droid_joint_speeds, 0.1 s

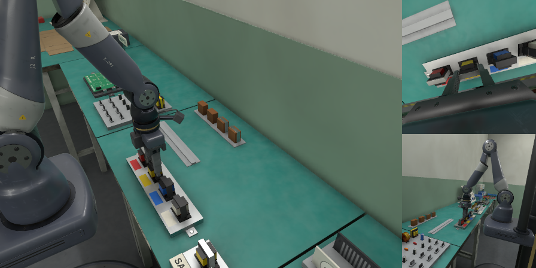R joints -3 29 121 0 30 3, 354 15 65, 0 0 -100, 0 -100 0, 44. Torso joints 508. Base. Camera 170 -627 618, 38 72 -58, 87 -49 -5

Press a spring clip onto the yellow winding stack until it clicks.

[-0.01, 0.16, -0.01, 0.00, -0.15, 0.01, 0.68, 0.000, 0.000, 0.000, 0.00]
